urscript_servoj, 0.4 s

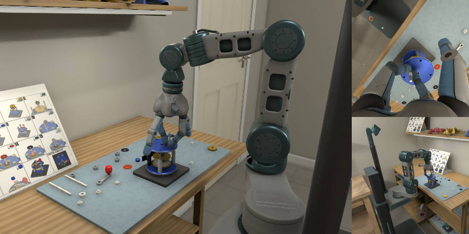R joints 62 -79 -9 118 2 68 19, 417 -64 129, 5 0 -100, 100 -6 5, 1, tips 0 -10 157, 97 0 156, 0 10 157, -98 0 156. Torso joints 523. Base. Camera -105 641 507, 55 -77 -32, -81 -58 2
servoj([1.0771, -1.3831, -0.1538, 2.0562, 0.0306, 1.1911, 0.3395])
rq_move(253)
set_thumb([0.000, -0.010, 0.157])
set_index([0.097, 0.000, 0.156])
set_middle([0.000, 0.010, 0.157])
set_ring([-0.098, 0.000, 0.156])
set_torso([0.523])
set_base([0.000, 0.000, 0.0000])

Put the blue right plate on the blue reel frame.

servoj([1.0783, -1.3862, -0.1463, 2.0794, 0.0284, 1.1595, 0.3437])
rq_move(255)
set_thumb([0.000, 0.011, 0.144])
set_middle([0.000, -0.022, 0.133])
set_base([0.000, 0.000, 0.0004])
